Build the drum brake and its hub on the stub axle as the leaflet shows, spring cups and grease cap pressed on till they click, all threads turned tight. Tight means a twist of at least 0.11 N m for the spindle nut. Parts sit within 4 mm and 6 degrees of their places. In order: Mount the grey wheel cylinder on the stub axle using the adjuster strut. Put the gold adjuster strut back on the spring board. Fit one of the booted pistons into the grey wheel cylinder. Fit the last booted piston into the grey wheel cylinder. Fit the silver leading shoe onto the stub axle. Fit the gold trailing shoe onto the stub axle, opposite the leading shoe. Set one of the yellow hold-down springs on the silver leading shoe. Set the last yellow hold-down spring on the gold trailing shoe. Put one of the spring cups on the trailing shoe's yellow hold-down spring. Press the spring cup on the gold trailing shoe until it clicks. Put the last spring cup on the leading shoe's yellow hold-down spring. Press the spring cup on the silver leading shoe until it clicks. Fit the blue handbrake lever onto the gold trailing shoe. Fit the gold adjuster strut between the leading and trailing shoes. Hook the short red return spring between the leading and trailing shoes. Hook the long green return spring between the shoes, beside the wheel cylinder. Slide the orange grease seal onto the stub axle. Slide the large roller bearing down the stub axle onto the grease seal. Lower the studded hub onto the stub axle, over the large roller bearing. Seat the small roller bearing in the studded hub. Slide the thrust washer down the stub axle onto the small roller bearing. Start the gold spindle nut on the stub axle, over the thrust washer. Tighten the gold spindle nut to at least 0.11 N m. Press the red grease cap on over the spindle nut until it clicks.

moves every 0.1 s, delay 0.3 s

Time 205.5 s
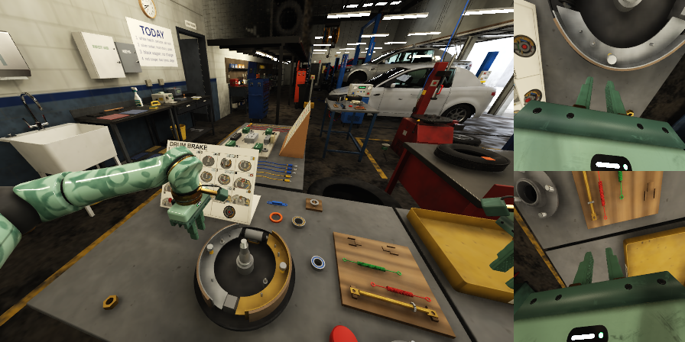C530 R618585295499600500526500597024e634530225 L457602335500600500474500403024e392552302 E514531

L491502506
hold
hold
hold
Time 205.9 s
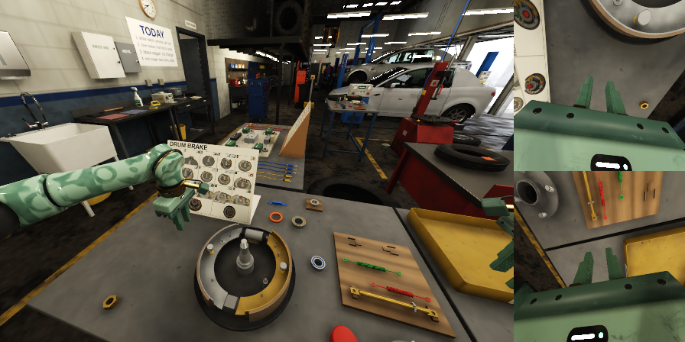C530 R618585295500600500526500597024e635530225 L444605344500600500474500403024e387551298 E514531

B500500497
B500500489
B500500477
B500500465
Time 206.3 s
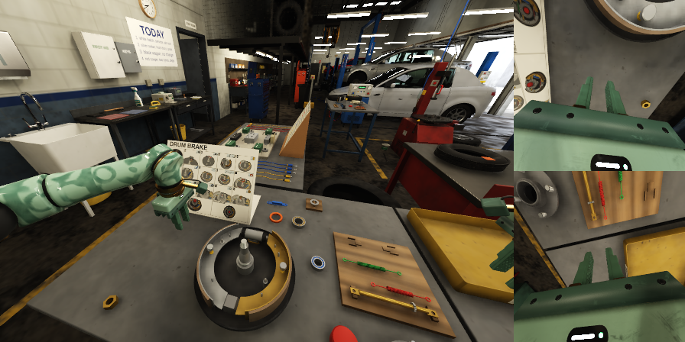C530 R618585295500600500526500597024e634530225 L443605344500600500474500403024e387551298 E514531

B500500454
B500500445
B500499436
B500499430
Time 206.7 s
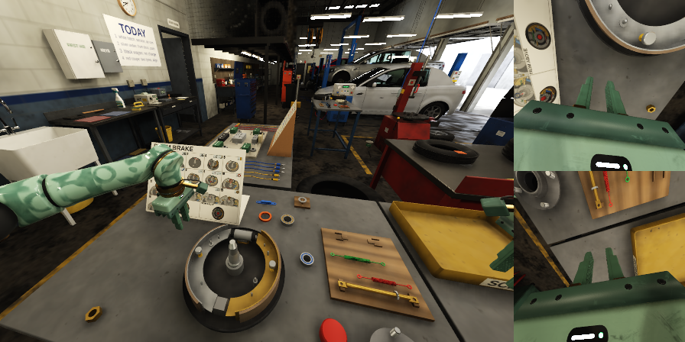C530 R618585294500600500526500597024e634530227 L443605344500600500474500403024e385551296 E514531

B500500427
B500500425
B500500424
B500500426
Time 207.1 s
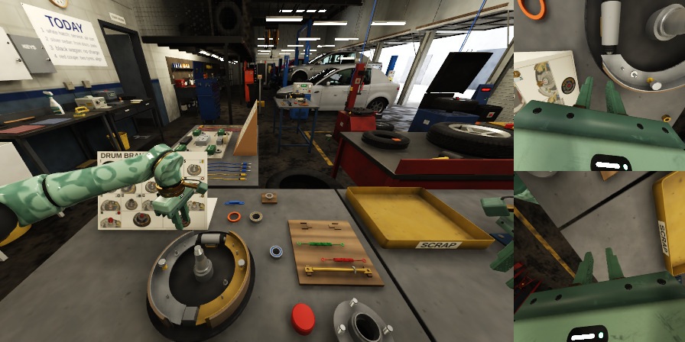C530 R618585294499600500526500597024e634530228 L443605344500600500474500403024e384551295 E514531

B500500431
B501499438
B501499446
B500500456
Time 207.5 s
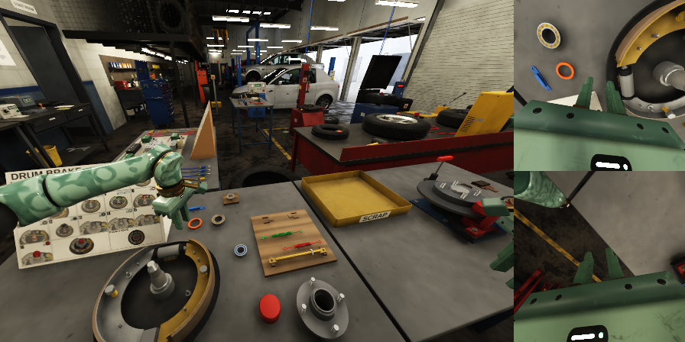C530 R618585295499600500526500597024e634530228 L443605344500600500474500403024e384551295 E514531

B500500467
B500500479
B500500491
hold
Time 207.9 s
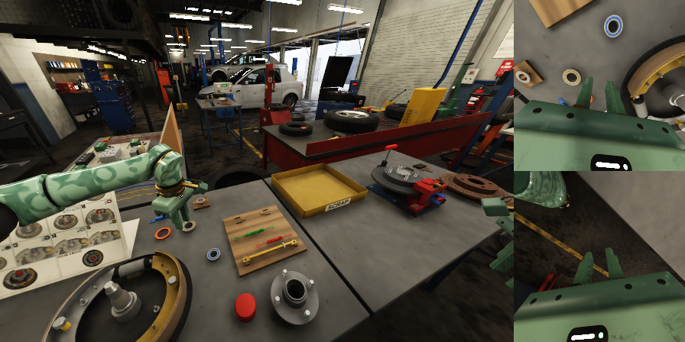C530 R618585295499600500526500597024e634530226 L443605344500600500474500403024e386551296 E514531

hold
L500500499
hold
hold
